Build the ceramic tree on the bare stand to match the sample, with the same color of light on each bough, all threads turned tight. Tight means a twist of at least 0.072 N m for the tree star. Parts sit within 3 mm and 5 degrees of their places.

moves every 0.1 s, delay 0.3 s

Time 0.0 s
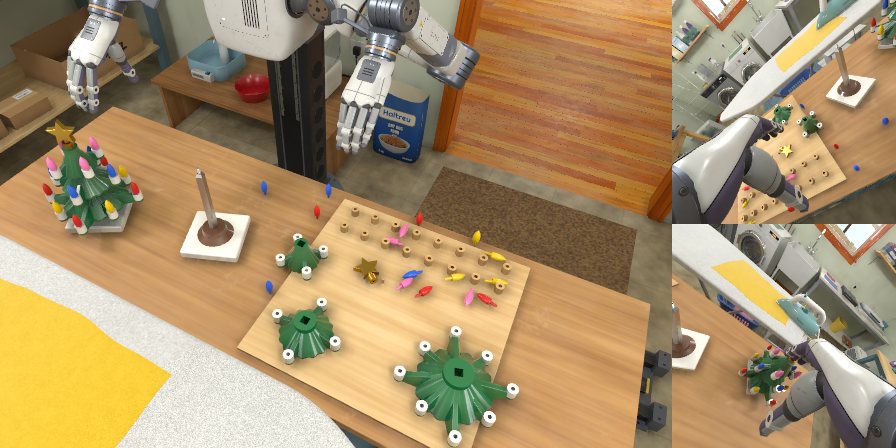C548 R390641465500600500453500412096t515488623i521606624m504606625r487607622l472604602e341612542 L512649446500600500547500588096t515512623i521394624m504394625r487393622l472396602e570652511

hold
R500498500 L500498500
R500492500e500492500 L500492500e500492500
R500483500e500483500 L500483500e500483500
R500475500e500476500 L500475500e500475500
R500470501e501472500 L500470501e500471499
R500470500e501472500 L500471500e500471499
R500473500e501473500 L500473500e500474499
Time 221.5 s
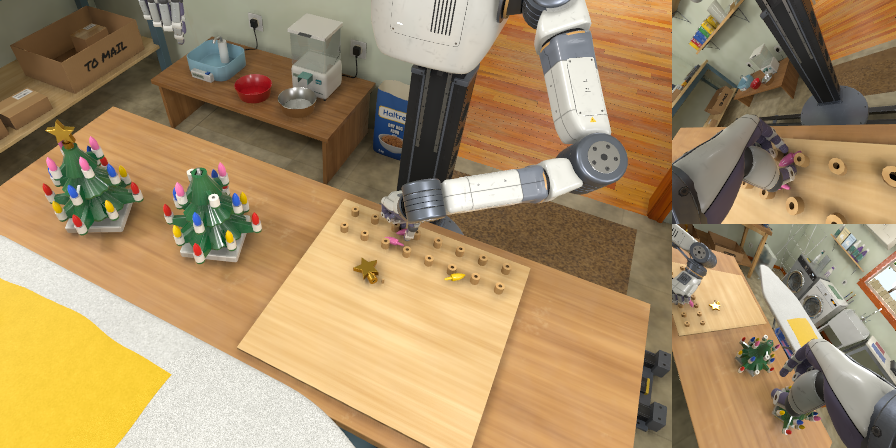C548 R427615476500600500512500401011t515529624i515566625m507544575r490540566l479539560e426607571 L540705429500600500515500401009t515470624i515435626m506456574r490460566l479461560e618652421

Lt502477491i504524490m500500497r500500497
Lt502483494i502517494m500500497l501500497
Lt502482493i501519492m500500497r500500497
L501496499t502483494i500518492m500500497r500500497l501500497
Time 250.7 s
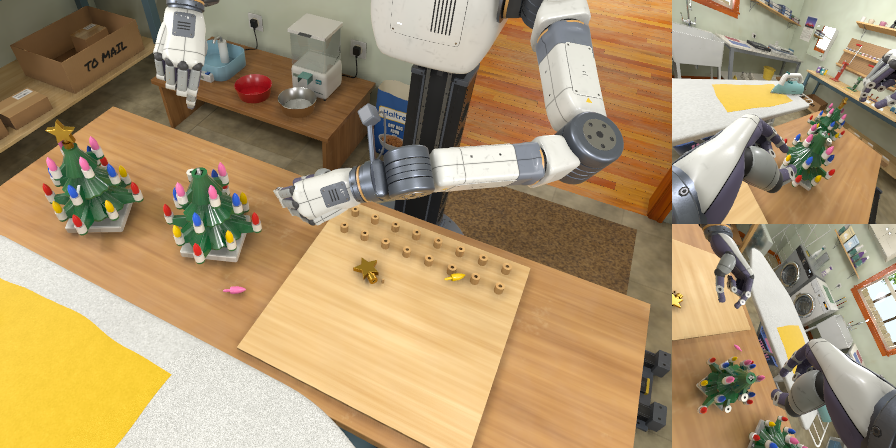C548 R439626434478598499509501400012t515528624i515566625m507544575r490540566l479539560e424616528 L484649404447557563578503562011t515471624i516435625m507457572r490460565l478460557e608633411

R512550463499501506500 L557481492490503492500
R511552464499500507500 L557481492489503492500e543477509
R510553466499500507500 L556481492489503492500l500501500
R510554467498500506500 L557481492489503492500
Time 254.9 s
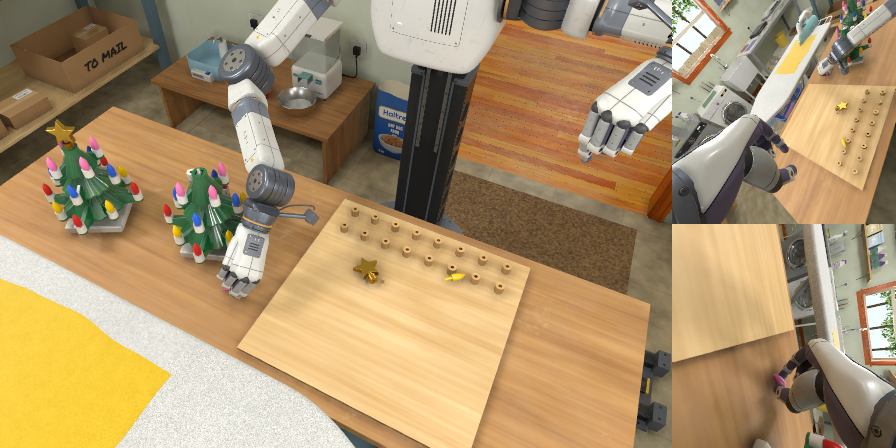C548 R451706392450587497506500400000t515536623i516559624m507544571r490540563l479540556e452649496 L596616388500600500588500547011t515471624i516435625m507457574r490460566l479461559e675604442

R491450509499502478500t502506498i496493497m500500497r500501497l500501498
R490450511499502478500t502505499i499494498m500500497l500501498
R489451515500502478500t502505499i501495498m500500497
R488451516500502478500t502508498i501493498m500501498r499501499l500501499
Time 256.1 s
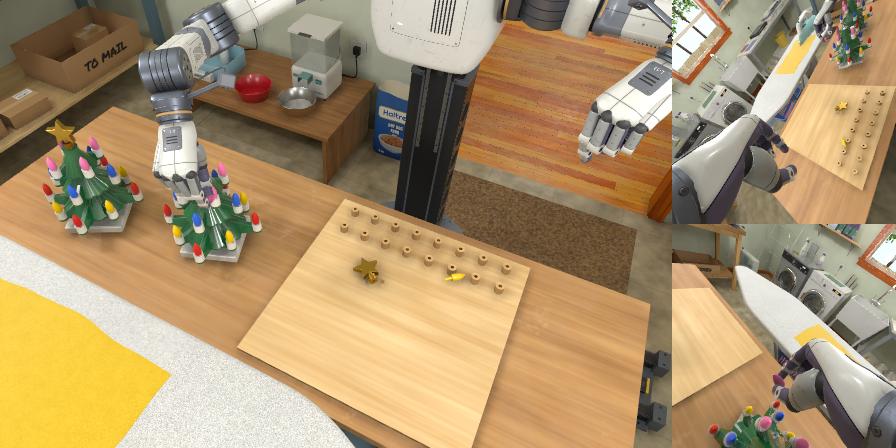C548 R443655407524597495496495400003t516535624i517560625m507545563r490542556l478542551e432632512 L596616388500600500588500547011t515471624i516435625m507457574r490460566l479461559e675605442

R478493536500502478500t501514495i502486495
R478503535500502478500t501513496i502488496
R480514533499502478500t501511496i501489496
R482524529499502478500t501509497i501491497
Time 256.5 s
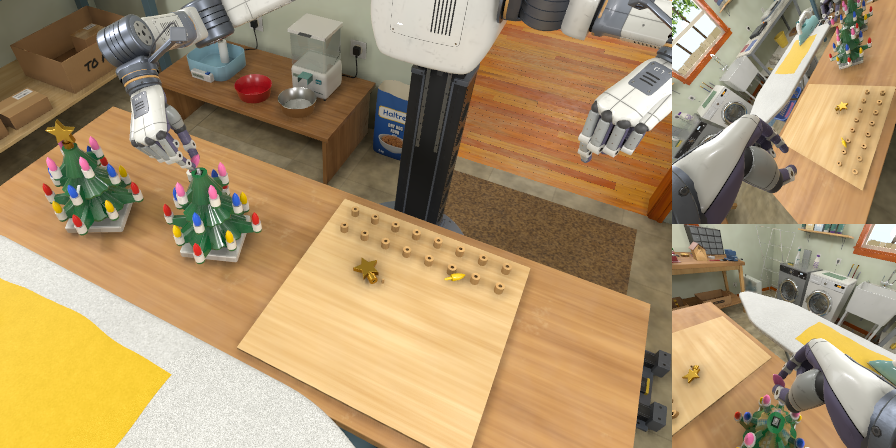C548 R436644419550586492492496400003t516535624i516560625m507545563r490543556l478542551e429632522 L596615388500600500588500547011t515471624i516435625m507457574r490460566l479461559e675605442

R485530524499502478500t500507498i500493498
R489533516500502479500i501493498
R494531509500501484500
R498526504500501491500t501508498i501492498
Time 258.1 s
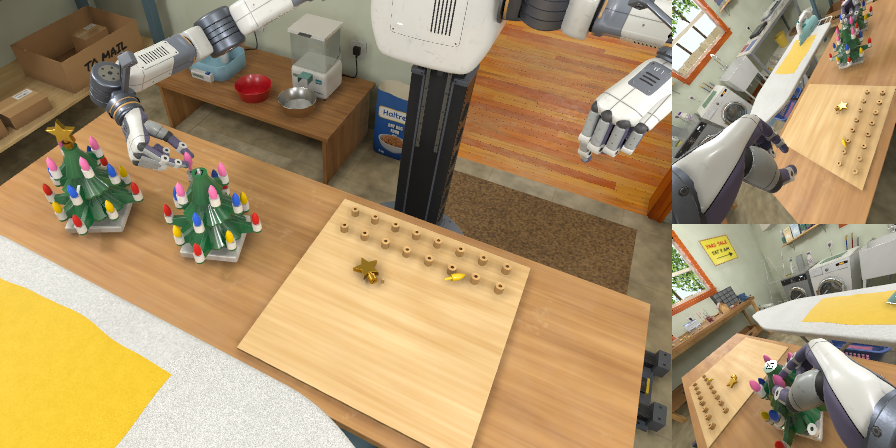C548 R427661436586550487486499401003t516534624i516560625m507544564r490542557l478541552e432645535 L596615388500600500588500547011t515471624i516435625m507457574r490460566l479461559e675605442

R500506500t500505499i501494498
Rt501504499i501496499m500499501r500500501l500499501
Rm500499502r500499502
Rt500504499i500497499m500499503l500499502
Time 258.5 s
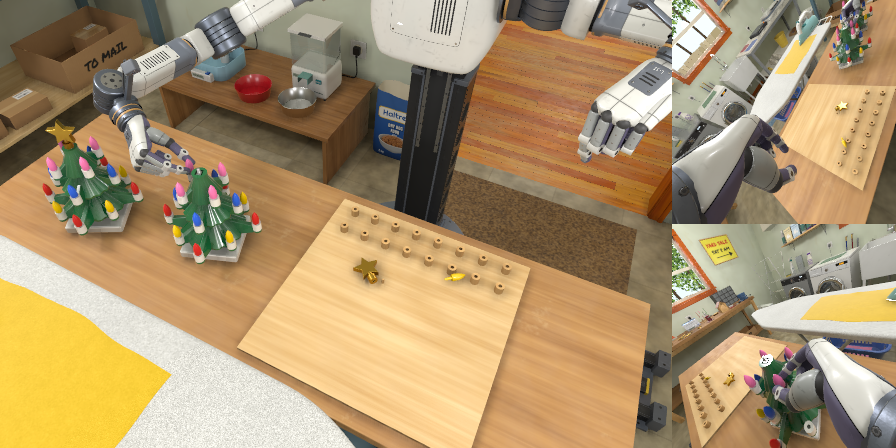C548 R427665436585550487486499401003t515535624i516560625m507545563r490543556l479542551e433646534 L596616388500600500588500547011t515471624i516435625m507457574r490460566l479461559e675605442

Rr500499502l501499502
Rt500502500i500498500m500500501r500500501l500500501 L500495500t500501501i500499500
Rt501500500i501500500m500500498r500501499l500501499 L500487500500502499500
R496496500t500498500i500502500l500500499 L497486501499506498500
R489488501t500496500i500504500l500500499 L493496503498512495500i499500500e490498489
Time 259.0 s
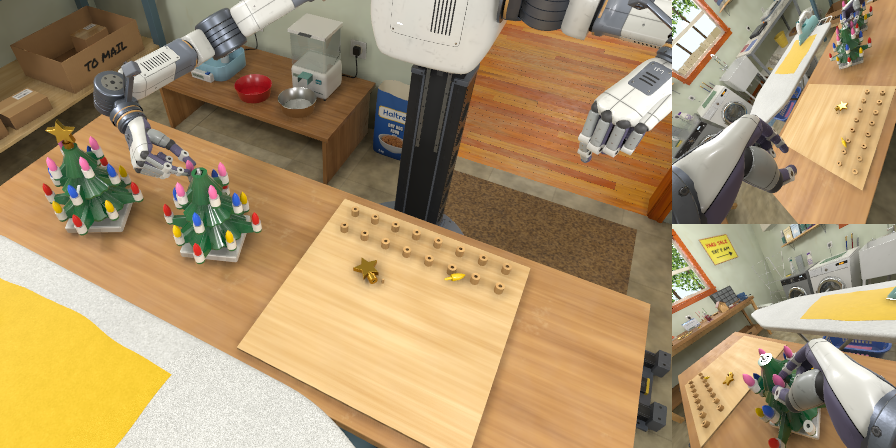C548 R427666436585550487486499401003t516534624i516560625m507544566r490542558l478541553e433646534 L596615388500600500588500547011t515471624i516435625m507457574r490460566l479461559e675605442

R485480504502502503500t500496500 L489510504497517494500e492498491
R487476508504506507500t500497500i500503500m500500502r500499501l500500501 L487521505497520493500
R493474513507509512500i499501500m500500505r500498504l501498503 L487528506497520493500
R498472518508510515500t499499500m500500504r500500504l501498503 L487532507497520493500
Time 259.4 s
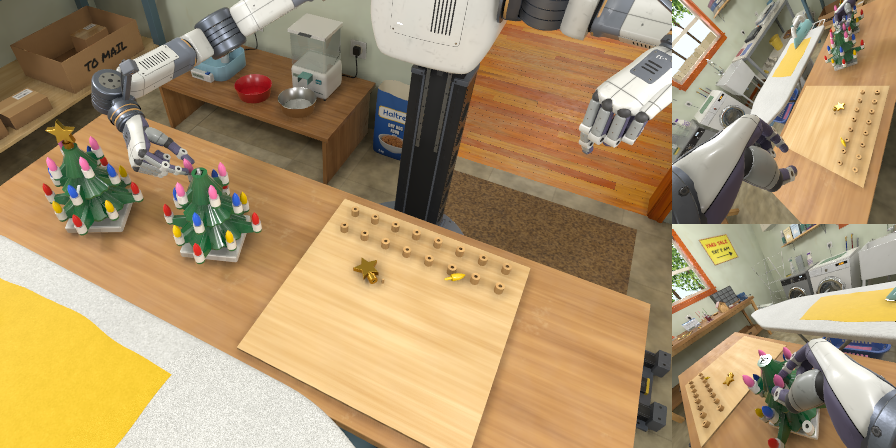C548 R425664436585550487486499401007t516532624i516562626m507544564r490543558l478541552e432645534 L595612388503600499592498540012t515472625i515434625m507457574r490460566l479461559e673604439

R501469522509511516500m499498504r500500504l501498503 L487535506496521493500
R503468525509512516500m499498504r499500503l501499503 L486536506496521493500
R504468525509512516500l500500502 L487536506497520493500
R505467526509512516500r500500502l500500502 L486536506497520493500
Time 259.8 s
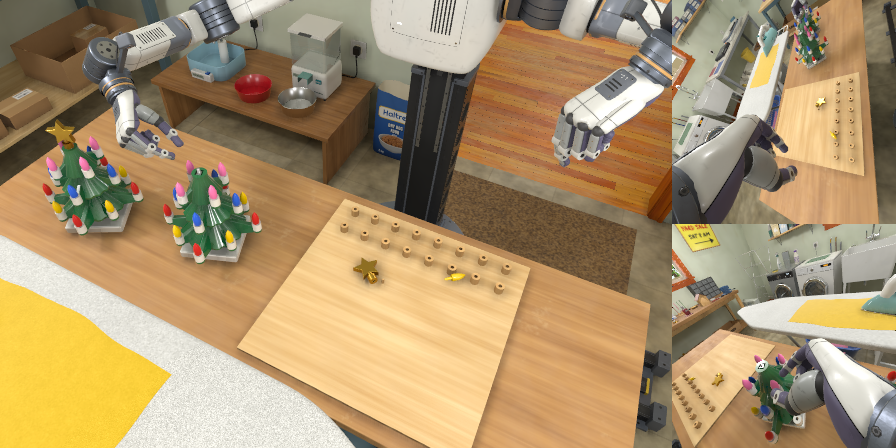C548 R421655441577562484476504403011t516529624i515565626m507544568r490541561l479539555e428638543 L590621390511599493598490515012t515472625i515434625m507457574r490460566l479461559e670605436

R506467526509512516500m500501502r500500502 L487537506497520493500
R507468527509512516500l500500501 L487538506497520493500
R507469527509511515500r500499501l500501501 L488538506497520493500
R507470526509511515500m500501501 L488538506496521493500
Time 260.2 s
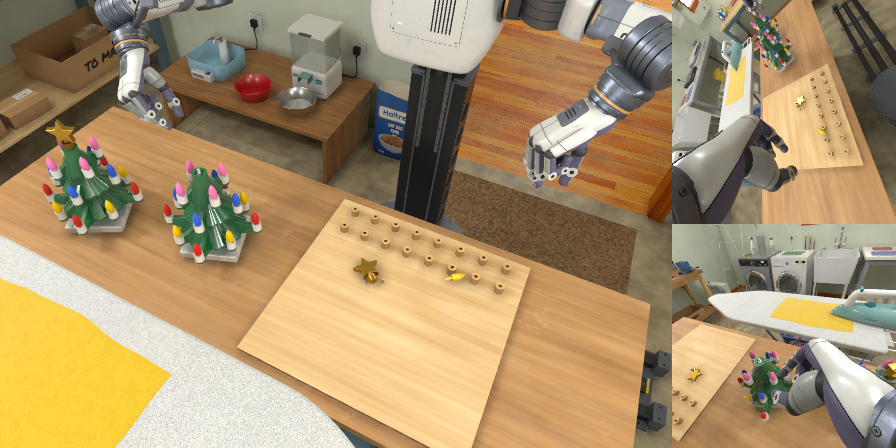C548 R422643450558579481460508409010t515529624i515565626m506542572r490541564l479538558e425626558 L585635392517597484598481489012t515472625i515434625m507457574r490460566l479461559e667608432

R507470525510511515500m500501501r500499501 L488537506496521493500e488507490
R508471525510512516500m500501501 L487537506497520493500
R508471525510512516500 L488537505497520493500
R509473525509511516500 L489539505497520493500
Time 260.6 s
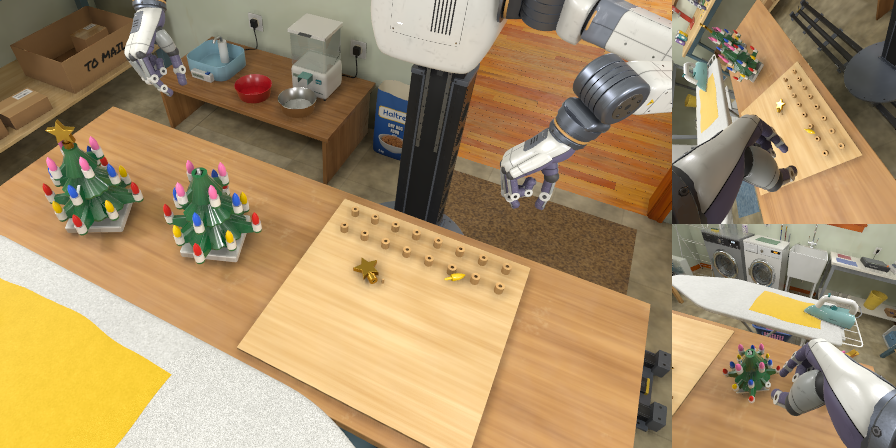C548 R424632461537591484444508418010t515529624i515565626m506543573r490541565l478539559e425616566 L581650394521595475589471464012t515472625i515434625m507457574r490460566l479461559e663612428

R509476522509510515500 L489539506497521493500
R507481518509510514500 L489538506496520493500
R505487511507508511500 L490537506496520493500
R503493505 L490537505496520493500
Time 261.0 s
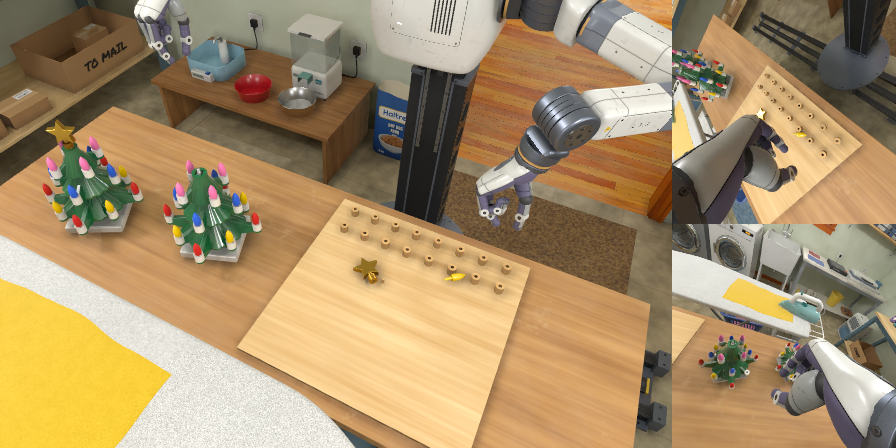C548 R426621471515598491430504429011t515529624i515565626m506543574r490540566l478539559e425612565 L576664396521591465573461444012t515472625i515434625m507457574r490460566l479461559e657616424

L491536505497520493500
L492536505497521493500
R500501500501500500500 L493534504497520493500
L495531503497519493500e484509494
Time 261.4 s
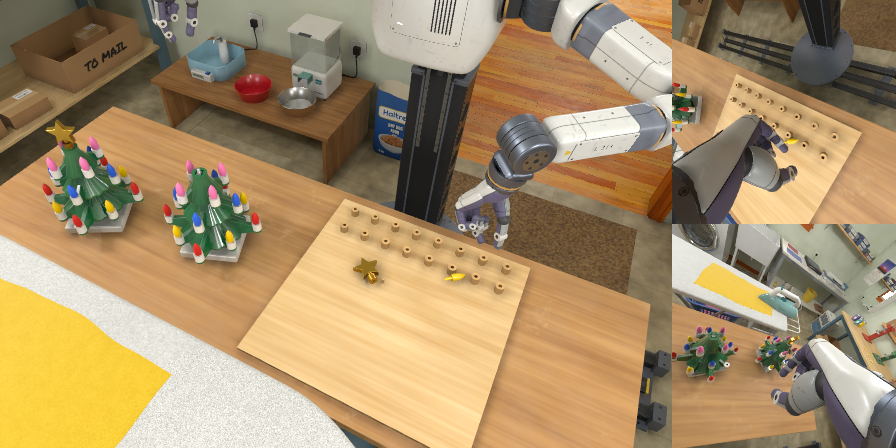C548 R427615476500600499423499437011t515529624i515565626m506543574r490540566l478539559e423612559 L572678397519587455552452429012t515472625i515434625m507457574r490460566l479461559e650621421

L497527503497516495500
L498521501498510497500
L499515501499505499500
hold
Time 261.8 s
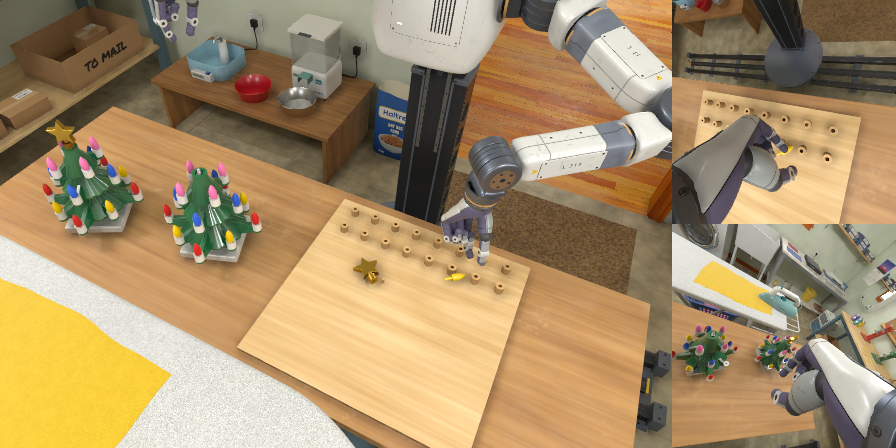C548 R427615476499600500423499437011t515529624i515565626m506543574r490540566l478539559e423612558 L569691399514584447526446420012t515472625i515434625m507457574r490460566l479461559e644627418

hold
hold
L500505501501499499500
L499510501
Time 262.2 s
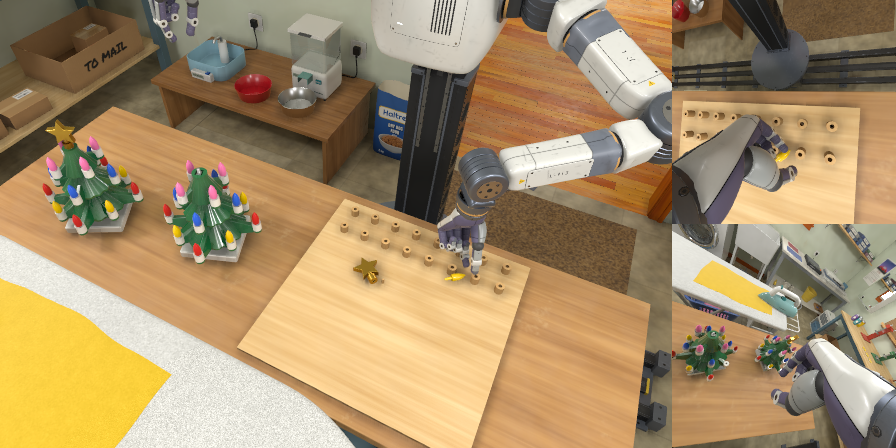C548 R427615476499600500423500437011t515529624i515565626m506543574r490540566l478539559e423612558 L569698399511582444517443419012t515472625i515434625m507457574r490460566l479461559e642629418

L499514501
L500512499
L500508497
L499503495
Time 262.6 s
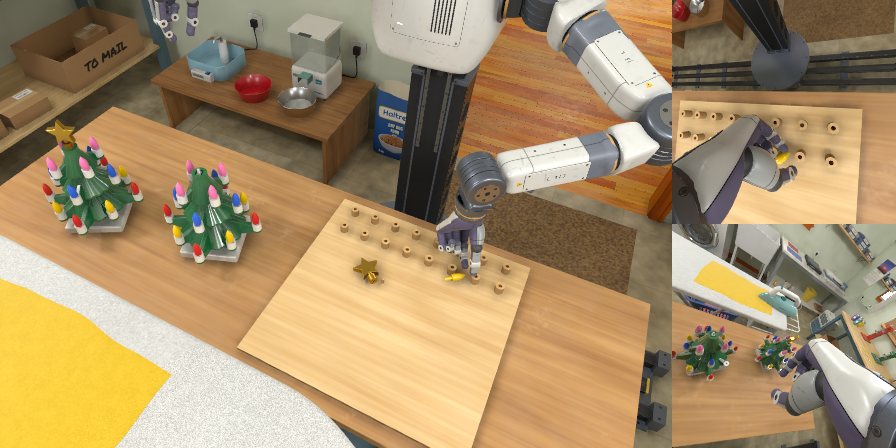C548 R427615476499600500423500437011t515529624i515565626m506543574r490540566l478539559e423612558 L568700399512583445517444419012t515472625i515434625m507457574r490460566l479461559e641629418

L499500494
L499499493
L500500493
L499500493
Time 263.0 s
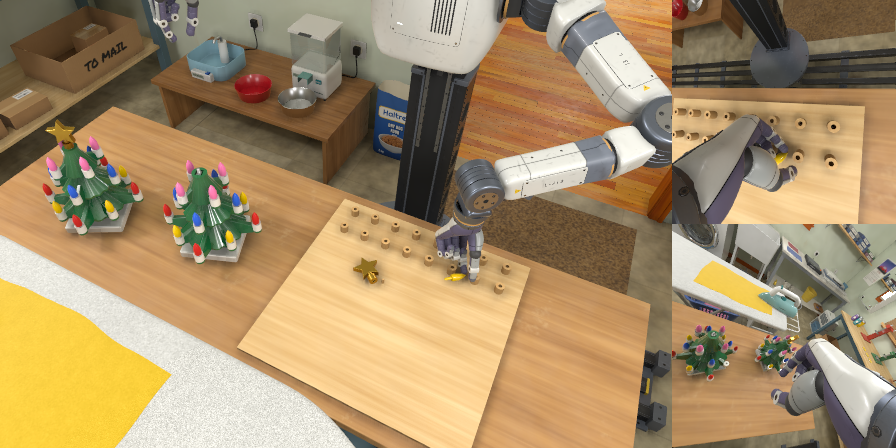C548 R427615476499600500423500437011t515529624i515565626m506543574r490540566l478539559e423612558 L568703398512583445517444419012t515472625i515434625m507457574r490460566l479461559e640631418

L500500493
L499500493
L500500493
L499500493
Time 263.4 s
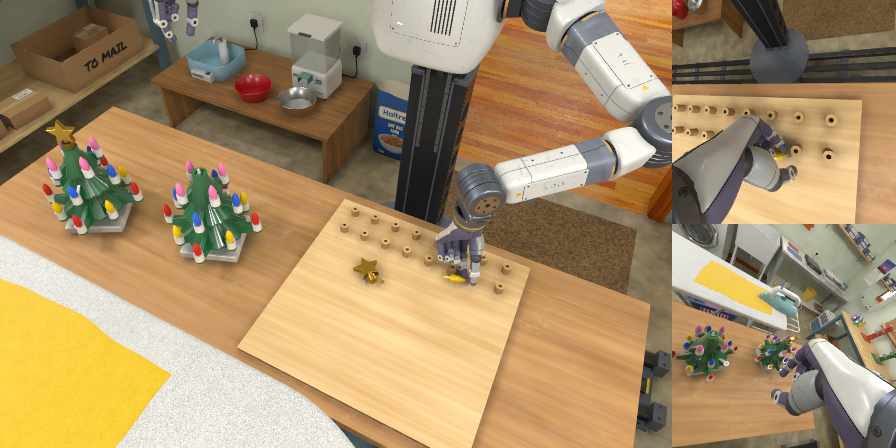C548 R427615476499600500423500437011t515529624i515565626m506543574r490540566l478539559e423612558 L568703395512583445517444419012t515472625i515434625m507457574r490460566l479461559e639631417

L500500494
L500500495
hold
L500499499
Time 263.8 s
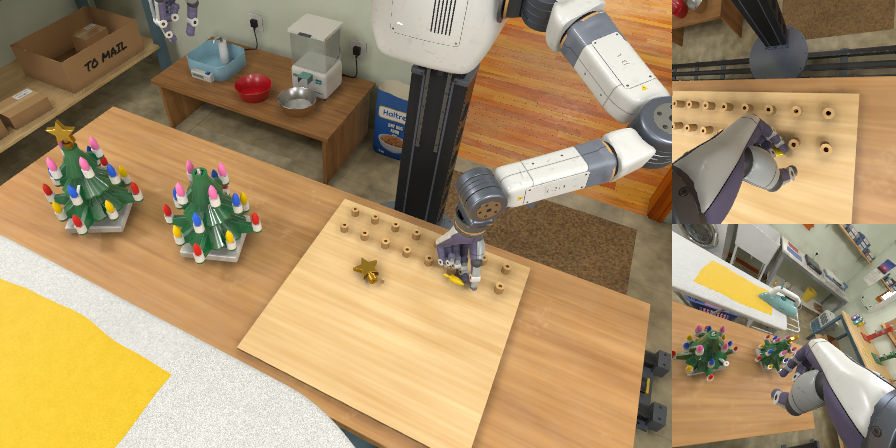C548 R427615476500600500423500437011t515529624i515565626m506543574r490540566l478539559e423612558 L568703393512583445517444419012t515472625i515434625m507457574r490460566l479461559e639631417

L500497501
L500494501
L500489501
L500485500
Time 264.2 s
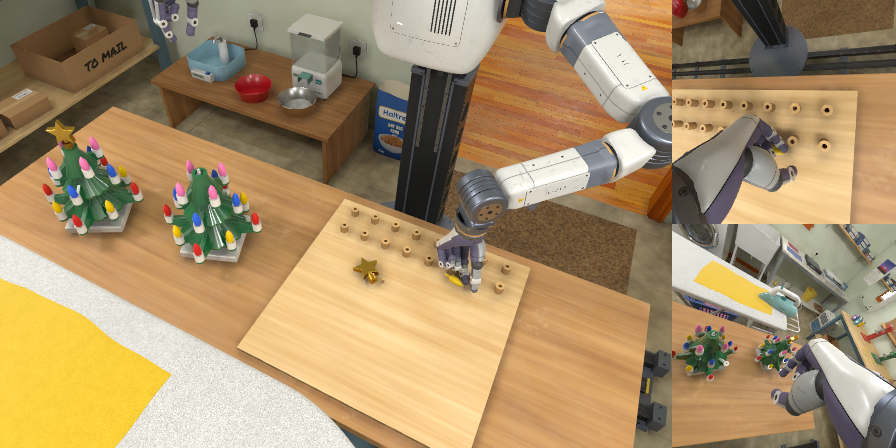C548 R427615476500600500423500437011t515529624i515565626m506543574r490540566l478539559e423612558 L568703392512583445517444419012t515472625i515434625m507457574r490460566l479461559e638631417

L500488500
hold
hold
hold
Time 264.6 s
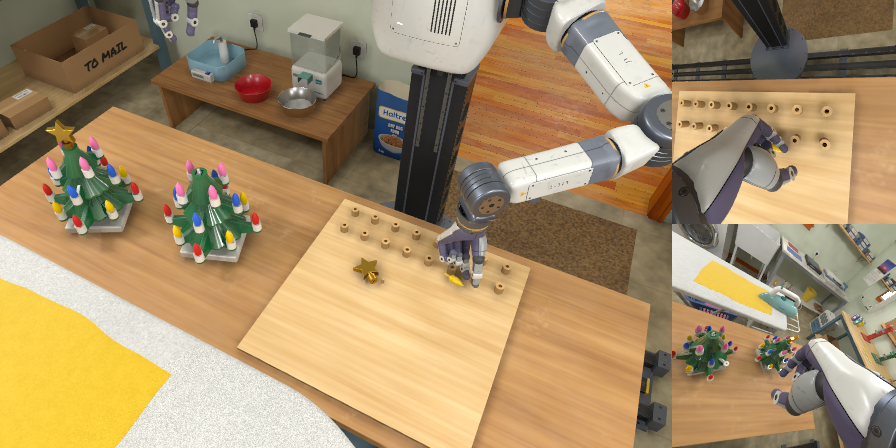C548 R427615476500600500423500437011t515529624i515565626m506543574r490540566l478539559e423612558 L568698392512583445517444419012t515472625i515434625m507457574r490460566l479461559e639629417

L499500500503505499500
L499500501507510498500
L498500501510514498500
L498500501511516498500
L497500501511517497500
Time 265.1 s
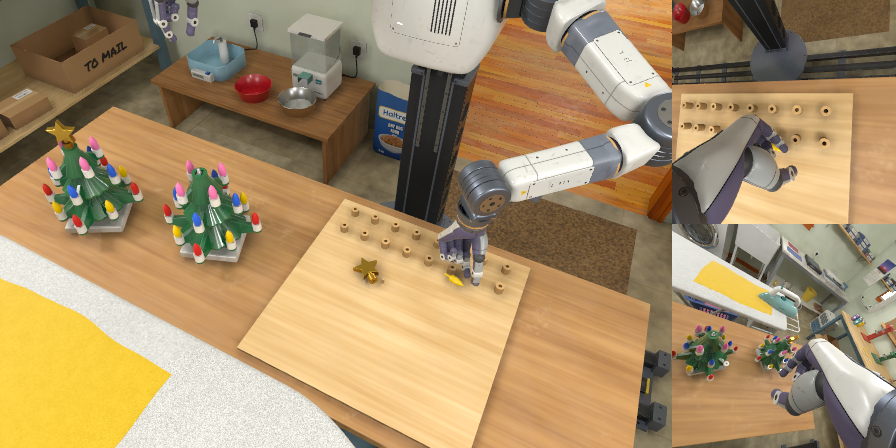C548 R427615476499600500423500437011t515529624i515565626m506543574r490540566l478539559e423612558 L568698392511584447514446417012t515472625i515434625m507457574r490460566l479461559e639629417

L497500502511517497500
L497500502510517497500
L497500501510517497500
L496500501511517497500e482498494
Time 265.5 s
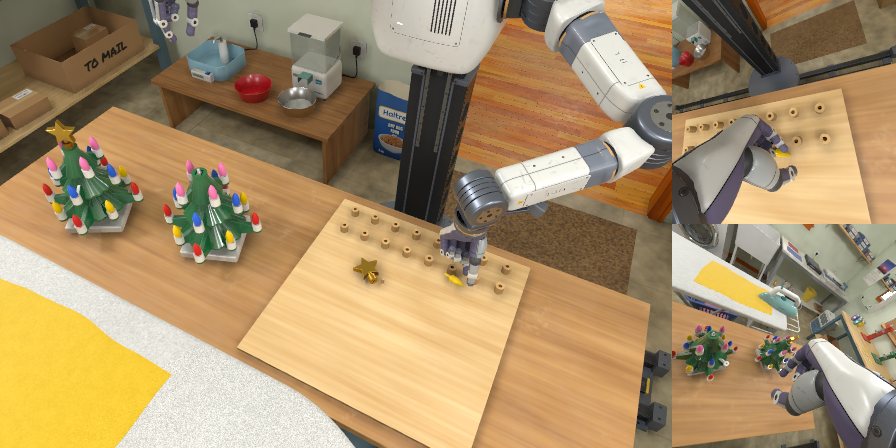C548 R427615476499600500423500437011t515529624i515565626m506543574r490540566l478539559e423612558 L567698393503590458494458410012t515472625i515434625m507457574r490460566l479461559e635629415

L496501501511516497500
L496501501511516497500
L497502501511516497500
L497501501511517497500
